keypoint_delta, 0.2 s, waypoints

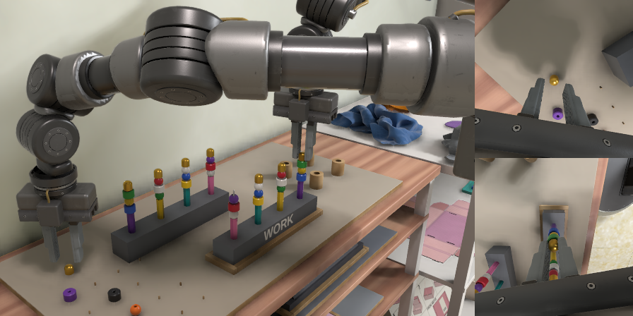R 127 369 898, 0 100 0, 89 0 -46, 14. L -282 470 702, 0 100 0, 100 0 -1, 28. Base. Camera 521, 0 39 92, 100 0 0

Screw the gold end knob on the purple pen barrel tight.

R499500500507500499496500501 L500515501 B500500500
